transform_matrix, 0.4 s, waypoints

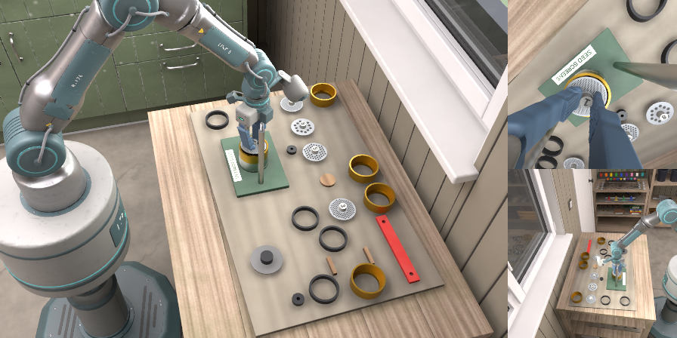R 542 170 106, -1 -2 -100, 69 73 -2, 19. Base. Camera 492 -837 1182, 3 64 -77, 100 -4 0
matrix: -0.727 0.686 -0.007 0.542 0.686 0.727 -0.016 0.170 -0.005 -0.017 -1.000 0.106; gripper: 0.019
base: 0.000 0.000 0.000

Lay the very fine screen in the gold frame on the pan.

matrix: -0.727 0.686 -0.001 0.543 0.686 0.727 -0.009 0.172 -0.005 -0.007 -1.000 0.095; gripper: 0.009
